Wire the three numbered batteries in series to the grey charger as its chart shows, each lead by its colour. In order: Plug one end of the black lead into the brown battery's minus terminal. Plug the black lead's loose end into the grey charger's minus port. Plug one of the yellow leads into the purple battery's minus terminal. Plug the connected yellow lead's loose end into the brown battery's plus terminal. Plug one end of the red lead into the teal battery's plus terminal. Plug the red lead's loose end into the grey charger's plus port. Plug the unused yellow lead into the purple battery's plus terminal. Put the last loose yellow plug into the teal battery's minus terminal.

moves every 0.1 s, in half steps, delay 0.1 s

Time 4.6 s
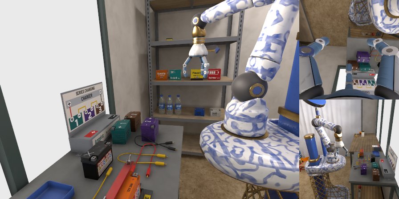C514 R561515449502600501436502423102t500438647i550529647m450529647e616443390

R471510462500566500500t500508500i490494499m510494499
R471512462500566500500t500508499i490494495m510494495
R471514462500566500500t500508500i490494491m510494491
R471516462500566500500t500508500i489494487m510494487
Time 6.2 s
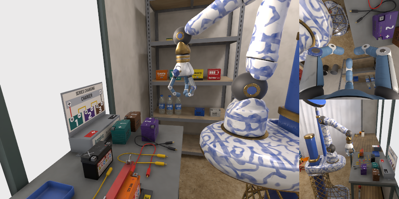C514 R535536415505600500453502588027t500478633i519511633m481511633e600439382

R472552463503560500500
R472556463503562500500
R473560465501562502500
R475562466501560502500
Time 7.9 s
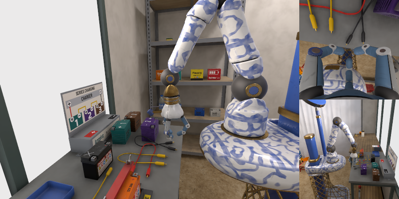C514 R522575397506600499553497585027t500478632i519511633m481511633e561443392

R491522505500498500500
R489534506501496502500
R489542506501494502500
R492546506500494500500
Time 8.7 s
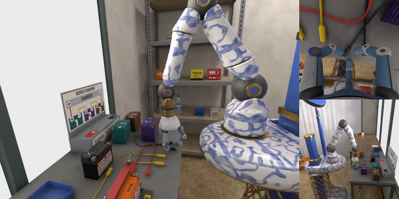C514 R519588398506600500550497587027t500478632i519511633m481511633e546450395

R501518502
R500512500
R502510499
hold
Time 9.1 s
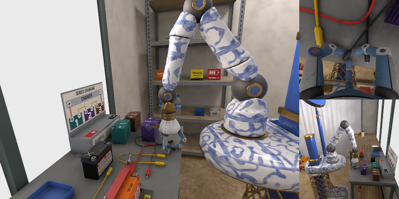C514 R519592399506600500549497587027t500479632i519510632m481511633e542452395

Ri500501501
Rt500500501
hold
Rt500502501i498500501m502498500
Rt500504501i496499501m504497500
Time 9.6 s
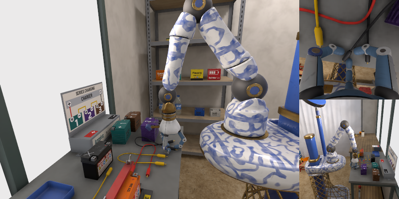C514 R519592398505600500549497587027t500479632i519510632m481511633e542453395

R501502502i496498501m504497500
R501500502t500504501i496498501m505498500
Rt500503501i496498501m505498500
R502502499t500499500i496498500m505497500
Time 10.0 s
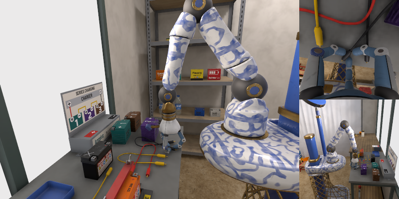C514 R519592399505600500549497587018t500483633i515509632m485508633e542453396

Rt500499500i499500500m501499500
R502502499t500504497i495497496m505496495
R500500500t500509495i490494492m510494491
Rt500512493i486492489m514492488
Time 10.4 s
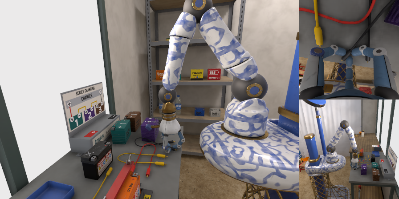C514 R519592399506600500549497587014t500483632i513508632m488507633e542453396

R500500500i489492492m511493492
Rt500511493m508492494
Rm505491495
R500502500t500511493i493491493
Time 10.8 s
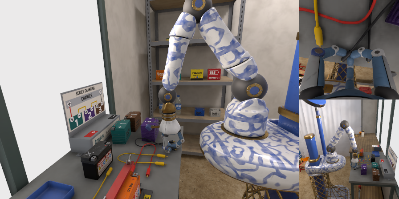C514 R519592398506600500549497587007t500485631i508507630m494507629e542453396

hold
hold
R501502502
Ri493490493m504490495
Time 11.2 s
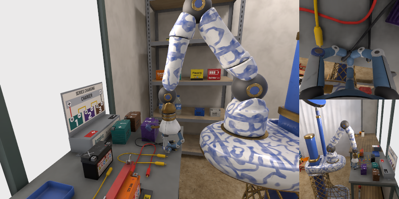C514 R519593398506600500549497587007t500485631i508507630m494507630e542453396

hold
hold
R500500500
hold
hold
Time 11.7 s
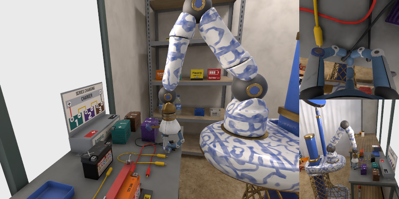C514 R519593398506600500550497587007t500485631i508507630m494507630e542453396

R500490500i494489492m503490495
R500478500
R502466499
R500456500t500512492i494489493m502490496
R500438500
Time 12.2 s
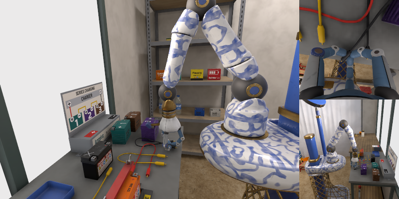C514 R519589398506600500550497587007t500485631i508507630m494506630e546450395

R500422500500494500500
R501404502497474500500
R501392504497452500500
R499382506497438500500
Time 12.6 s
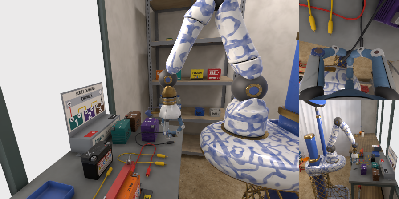C514 R519573398505600500543498590007t500485631i508507630m494506630e561443392

R501384507496432498500
R498384510496432498500t500512491i495489492m501490496
R497384513496432498500
R500384513496430501500
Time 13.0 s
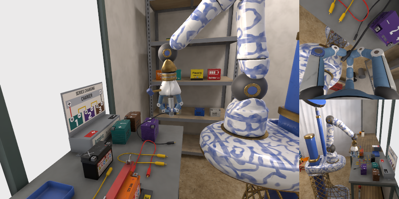C514 R519552400505600500504500600007t500485631i508507631m494506630e581438387

R500384516494430502500
R501384517490432510500i496488493m500490497
R501386520485434520500
R504390523485436528500
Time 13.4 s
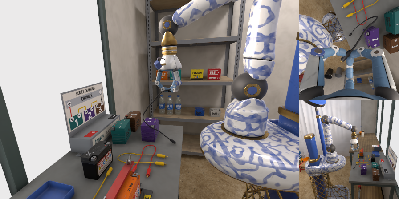C514 R519527402503600498457503590007t500485631i508506630m494506630e594438383

R503394529486436533500
R505396540486436540500
R508404550487440544500
R510416565490442547500
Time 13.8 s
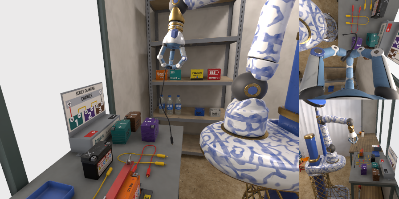C514 R520502408482597483418495557007t500484631i508506630m494506630e604439382

R511428579492444550500
R513448591495448554500
R515464599500450557500
R516480607504452559500
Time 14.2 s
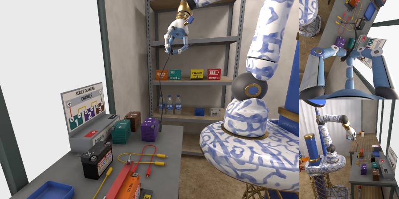C514 R522486423460584465409466522007t500484631i508506630m494506630e604439386

R515494602507458556500
R512506596511464554500t500513491m499491498
R513512588512470549500e382516564
R511522576513474544500e404524572
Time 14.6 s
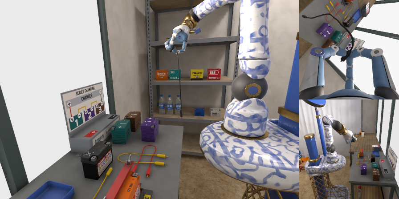C514 R525483443442566452428431494007t500484631i508506631m494506630e585439395

R511530566512478539500e435528575
R507540556508484532500e463526572
R506552545505490525500e485524564
R504580530500494518500e502520558
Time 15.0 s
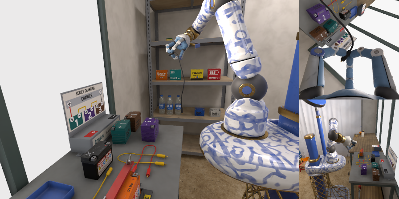C514 R527489457433552446452415478007t500484631i508506631m494506630e570444410

R500604516495498512500e502520553
R485608507
R467596504496502498500
R439582504478512489500
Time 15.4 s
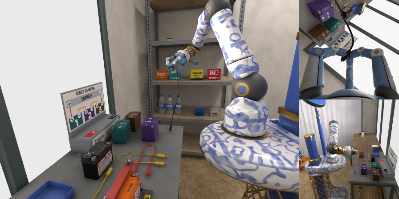C514 R526508461430543443462410479007t500484631i508506631m494506630e568449422

R415570508456522482500
R401560509444526476500
R398552509440524474500e460548543
R397548510437522474500
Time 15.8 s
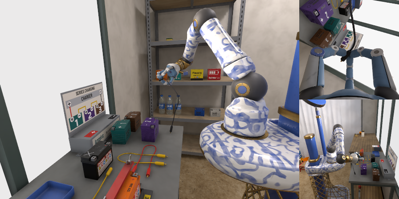C514 R510523463427536441452413507007t500484631i508506631m494506630e559457430

R395548511437522474500t500514490
R397550510437520474500
R397550507436518473500
R397550510436514473500
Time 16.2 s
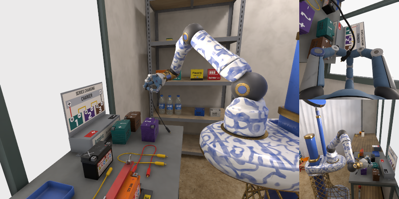C514 R489533465424522438441436549007t500484631i508506631m494506630e550470439

R398552509436512473500
R414558509441510476500
R435564507451508481500
R464562504470506489500
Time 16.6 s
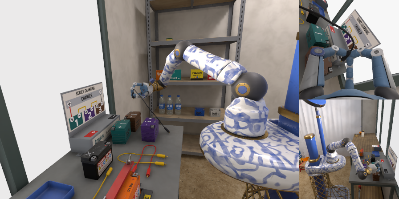C514 R469544466423509437437476574007t500485631i508506631m494506630e541488447

R486556501
R497542500
R499530498e490522500
R499516498
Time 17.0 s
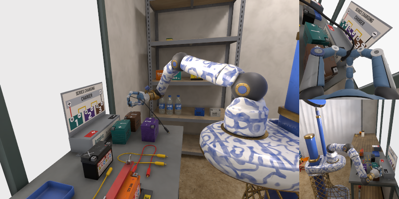C514 R464556467422504437437489577007t500485631i508506631m493506631e539499450

R499506498
R501500502
hold
hold
R504500502
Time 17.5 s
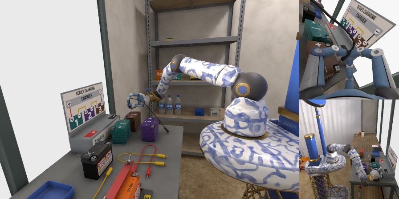C514 R464558467422505438438489577007t500485631i508506631m493506631e538501450

R508502504
R511504507
R511504507
R509502505
